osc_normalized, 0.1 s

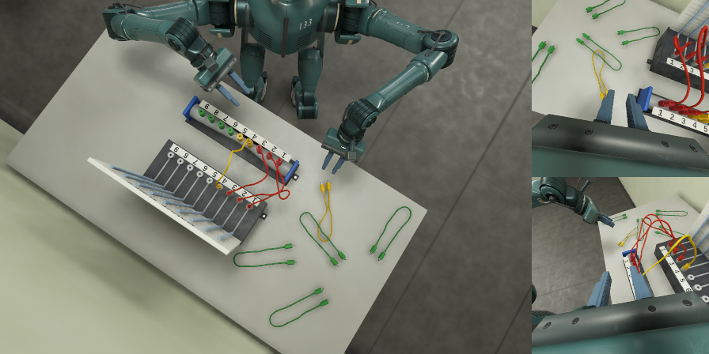R 403 -115 328, 45 65 -61, 82 -57 -1, 34. L 565 161 207, 55 -22 -80, -36 -93 1, 22. Base. Camera 736 -20 1187, -13 -1 -99, -6 100 0

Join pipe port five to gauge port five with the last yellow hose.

[0.000, 0.000, 0.000, 0.000, 0.000, 0.000, 0.38, 0.114, 0.038, -0.091, 0.020, 0.045, 0.114, 0.60, 0.000, 0.000, 0.000]
